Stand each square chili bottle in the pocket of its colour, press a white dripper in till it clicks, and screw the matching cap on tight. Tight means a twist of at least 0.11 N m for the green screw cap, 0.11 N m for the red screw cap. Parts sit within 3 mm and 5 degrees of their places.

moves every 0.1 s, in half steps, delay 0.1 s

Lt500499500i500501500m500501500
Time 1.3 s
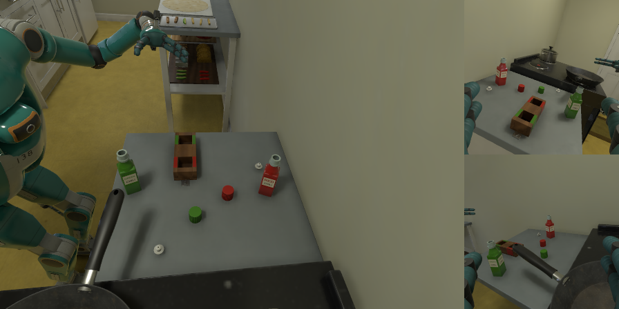C546 R425592281577507563563505422126t500425646i512574647m488574647e347650271 L458592449540507409411480460126t500575645i512426647m488426647e374631511

R500494500 L499500496502502501500t500491500i500509500m500509500
R500482500 L497500488509504502500t500488500i500512500m500512500
R500464500 L496502476517508502500t500489500i500511500m500511500
R500446500 L494504462525512502500t500494500i500502500m500502500
R501430498 L491504451533516501500t500488503i500510502m500510502
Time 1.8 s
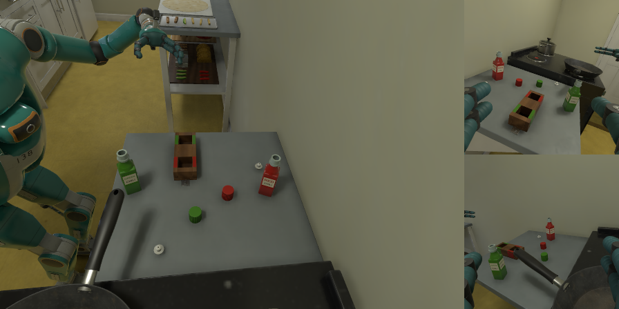C546 R425586281577507563563505422126t500425646i512574647m488574647e348647268 L457593445536516408409483462107t500563646i512438647m488438647e376628513

R499418498 L489504443542520501500t500502500i500504500m500504500
R500418500 L488506439544524501500t500501499i500503499m500503499
R500426500 L488506439543526499500t500502498
R500442500 L489506443541524497500t500488501i500509501m500509501
R500462500 L491504451536520497500t500468499i500524500m500524500
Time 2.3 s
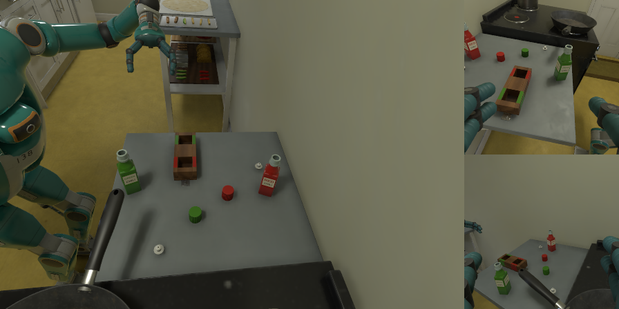C546 R425565281577507563563505422126t500425646i512574647m488574647e353632256 L453595429517550415403495478100t500560646i512442647m488442647e391609515

R500480500 L492502463529516499500t500501500i500498500m500498500
L495500474518510499500t500511498i500491499m500491499
L498500484510506499500
R500500500
hold
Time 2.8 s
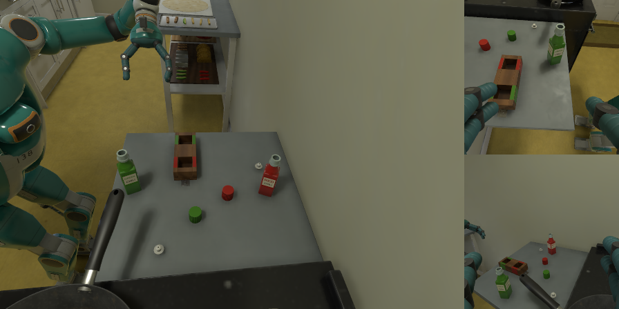C546 R425562281577507563563506422126t500425646i512574647m488574647e354628253 L452596422509566426401500488098t500558646i512444647m488444647e403599510

hold
L499500498t500498500i500501500m500501500
L497504490499498498500t500486500i500509500m500509500
L494508479499496498500i500512500m500512500
L489516459500492500500t500490500i500511500m500511500
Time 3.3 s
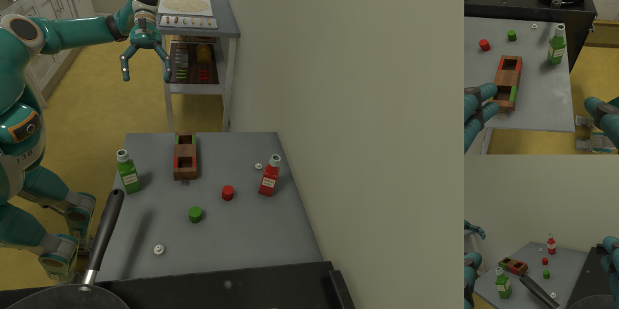C546 R425562281577507563563505422126t500425646i512574647m488574647e354628253 L452597420510566425401500487088t500552645i512447647m488447647e403599509

L487522443500486500500t500496500i500510500m500510500
L483526430500482500500t500498500i500505500m500505500
L480530418498480501500t500496500i500504500m500504500
L479532414498480501500t500493500i500510499m500510499
L479532414500480500500t500501500i500501500m500501500
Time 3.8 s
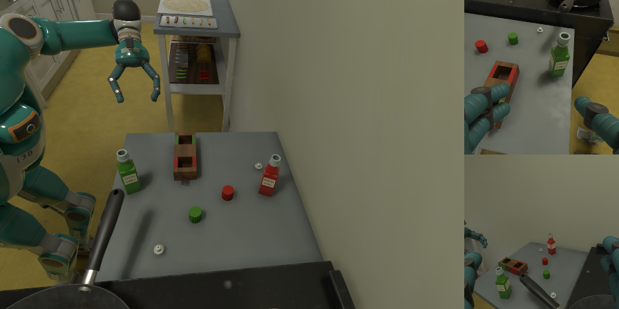C546 R425562281577507563563505422126t500425646i512574647m488574647e354628253 L447603402521566427404500473068t500544645i512458647m488458647e408601506

L479530414500480500500t500499500
L480530416499480498500t500501500
L482528426499482498500
L485524438500484500500
L490516455498488501500
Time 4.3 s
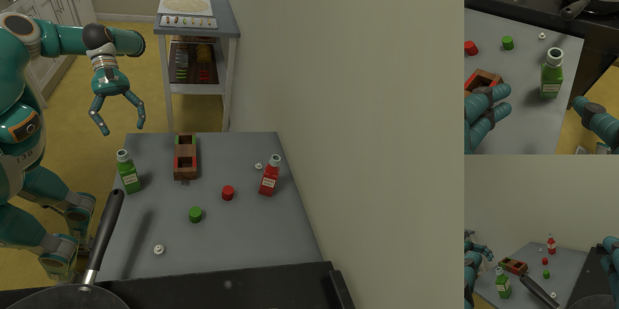C546 R425562281577507563563505422126t500425646i512574647m488574647e354628253 L442611380533565432410501456066t500542645i512459647m488459647e422604489

L493510473498492501500
L497504488
L499502496
hold
hold
L503508495t500496500i500504500m500504500
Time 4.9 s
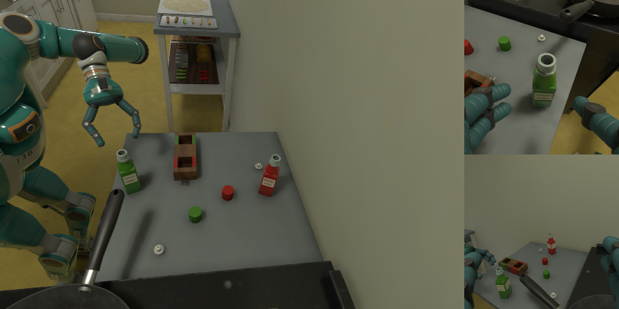C546 R425562281577507563563505422126t500425646i512574647m488574647e354628253 L441614375536565433412500452066t500542645i512459647m488459647e426607481

L505518488t500495500i500505500m500505500
L507532480502500499500t500495500i500505500m500505500
L511542472t500495500i500505500m500505500
L514544465
L515542465t500487498i500510499m500510499
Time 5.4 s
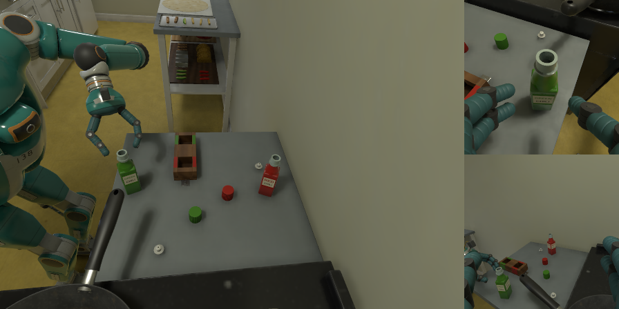C546 R425562281577507563563505422126t500425646i512574647m488574647e354628253 L443620370536566434412500452056t500537646i512464647m488464647e427611478

L516538467t500495499i500504499m500504499
L515530471t500501500i500499500m500499500
L511520480t500506501
L508512490
Li500499500m500499500
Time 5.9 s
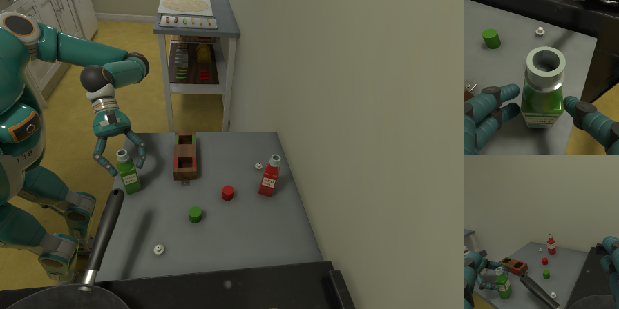C546 R425562281577507563563505422126t500425646i512574647m488574647e354628253 L447629362537566434412501452048t500533645i512468646m488468646e427617471

hold
Lt500496500i500504500m500504500
Lt500495500i500505500m500505500
Lt500495500i500505500m500505500
Lt500495500i500505500m500505500
Lt500495500i500505500m500505500
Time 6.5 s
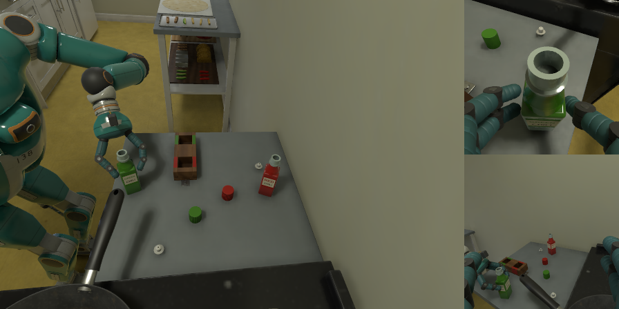C546 R425562281577507563563505422126t500425646i512574647m488574647e354628253 L447630362537566434412501452043t500531646i512471647m488471647e427617471

Lt500499500i500505500m500505500
Lt500501500i500505500m500505500
Lt500493498i500503499m500503499
Lt500482495i500510497m500510497
Lt500472490i500517494m500517494
Lt500472489i500520493m500519493
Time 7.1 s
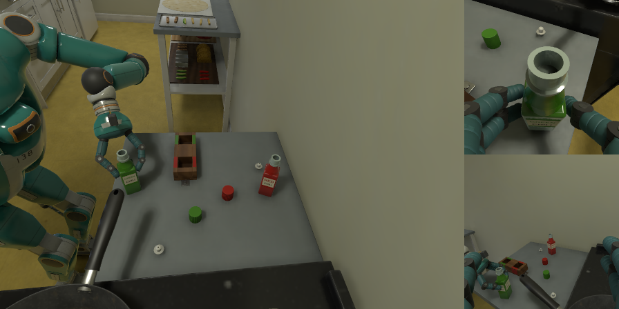C546 R425562281577507563563505422126t500425646i512574647m488574647e354628253 L447630362537566434412501452036t500528645i512475647m488475647e427617471

L500494500i500521493m500521493
L500488500t500473489
L502476501
L506468507500502500500
L514458521500506500500
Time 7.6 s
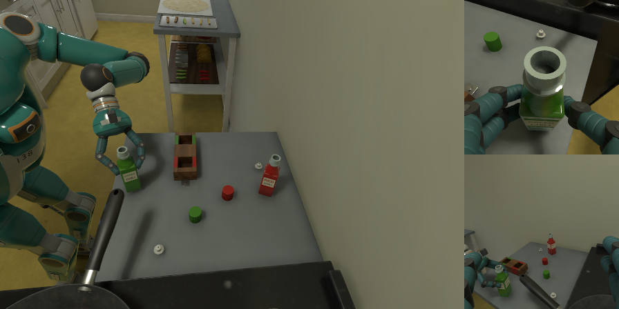C546 R425562281577507563563506422126t500425646i512574647m488574647e354628253 L448626362536566434412500452034t500526645i512475646m488475646e428616470

L526452536500510500500
L541450551500514500500
L550450565500518500500
L557458574500520500500
L560466577498520501500
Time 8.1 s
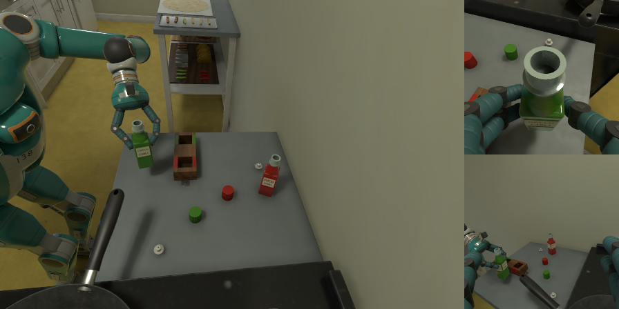C546 R425562281577507563563505422126t500425646i512574647m488574647e354628253 L457614375528566430407501463034t500526645i512475646m488475646e427606481

L562482579498520501500
L563494581500520500500
L560510579500520500500
L556520572500520500500
L545524559502516499500
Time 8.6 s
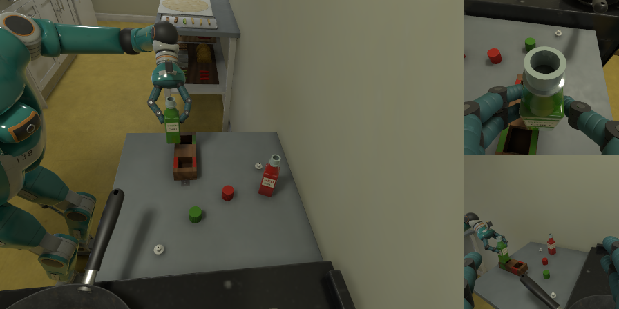C546 R425562281577507563563505422126t500425646i512574647m488574647e354628253 L474612397514566426402500481034t500526645i512475646m488475646e421603492

L532522541501510498500
L519516524499506498500
L509512510
hold
hold
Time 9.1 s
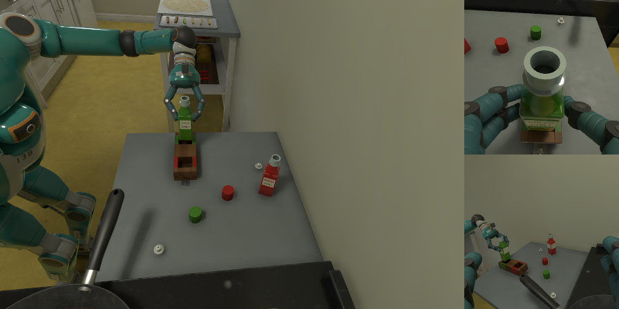C546 R425562281577507563563505422126t500425646i512574647m488574647e354628253 L480617405509566425401500489034t500526645i512475646m488475646e420605492

hold
L498500501
L498502499
L497508497500498500500
L497514497
L498522499
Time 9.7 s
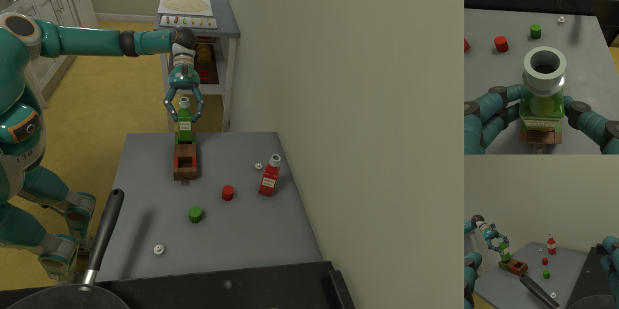C546 R425562281577507563563505422126t500425646i512574647m488574647e354628253 L480618404509566425401500488034t500526645i512475646m488475646e420606492

L498530501
L498534501
L500530500
L500520500
L500512500
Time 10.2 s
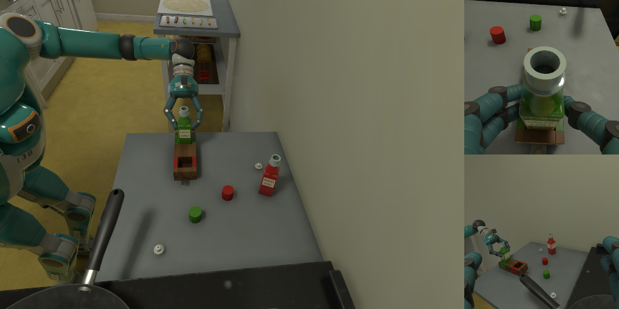C546 R425562281577507563563505422126t500425646i512574647m488574647e354628253 L480626404510566425401500488034t500526645i512475646m488475646e418610492

L500506500
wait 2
Lt500486496i500511497m500511497
Lt500499500i500501500m500501500
Lt500501500i500499500m500499500
Lt500502500i500497500m500497500
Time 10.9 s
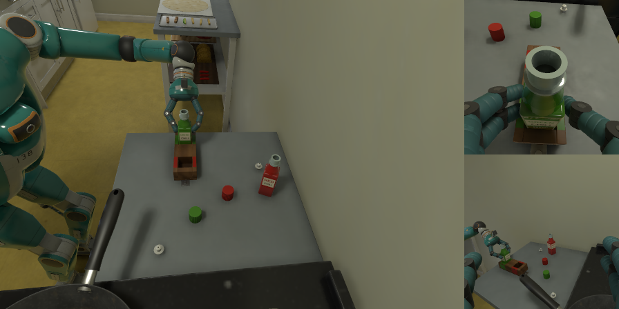C546 R425562281577507563563505422126t500425646i512574647m488574647e354628253 L480628404510566425401500488036t500528646i512475647m488475647e418611492

Lt500502500i500497500m500497500
hold
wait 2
L499498502t500508500i500492500m500492500
L500492506t500512500i500487500m500488500
L499480513i500489500m500489500
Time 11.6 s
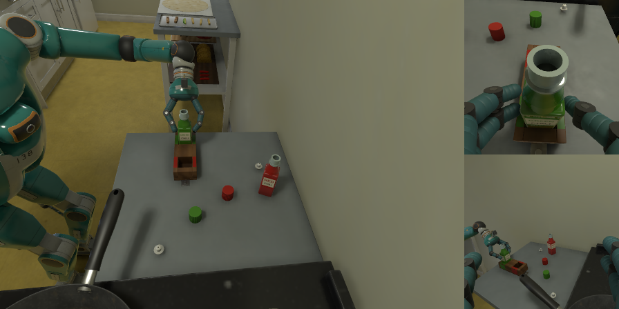C546 R425562281577507563563506422126t500425646i512574647m488574647e354628253 L479628405510566425401500488048t500534646i512468647m488468647e417611492

L497468519
L496458524500492500500
L497448526500478500500
L495438520502460499500m500499500
L493432512502442499500
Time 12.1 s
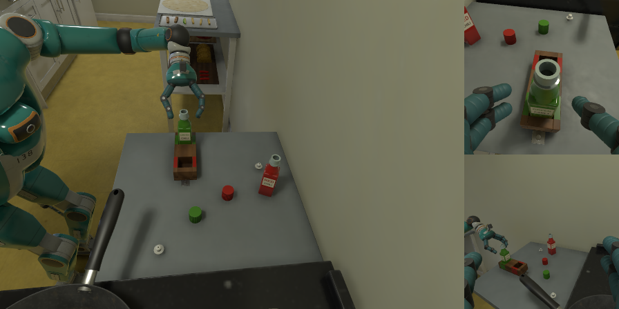C546 R425562281577507563563505422126t500425646i512574647m488574647e354628253 L479617410518566427403500476065t500542646i512460647m488460647e415606497

L495430503500432500500
L497434497500428500500e503450505
L503442495500424500500e526464481
L515452494498418501500e546468455
L526466495498416501500e561470432
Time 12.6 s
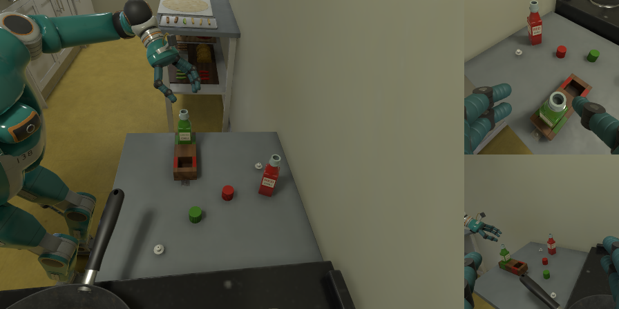C546 R425562281577507563563506422126t500425646i512574647m488574647e354628253 L479599411559566454438501422065t500542646i512460647m488459647e415592501

L534484495499422498500
L534506495499432498500
L526512497499452498500
L514514498500470500500
L506508500500486500500
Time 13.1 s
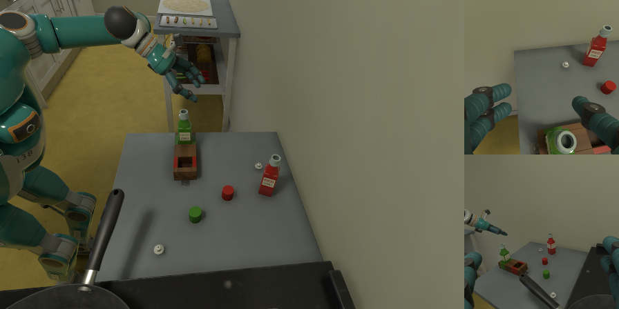C546 R425562281577507563563506422126t500425646i512574647m488574647e354628253 L487598411576565495493501400066t500542646i512460647m488459647e428588483

L502504499
hold
hold
B501500498
B509501488
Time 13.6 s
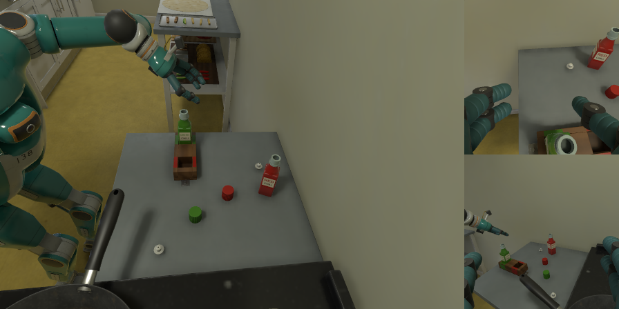C546 R425562281577507563563505422126t500425646i512574647m488574647e354628253 L488599411576565498497500400066t500542646i512460647m488459647e430588481

B523503472
B537504455
B547504444
B550503440
B546503444
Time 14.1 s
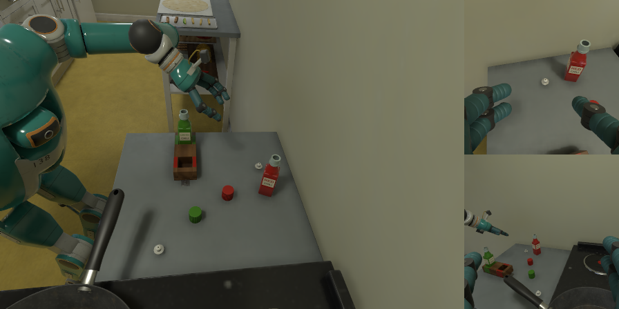C546 R426562271586507551551505414126t500425646i512574647m488574647e352628253 L507599390575565486482500402066t500542646i512460647m488459647e455588470

B536503456
B521502473
B507501490
hold
hold
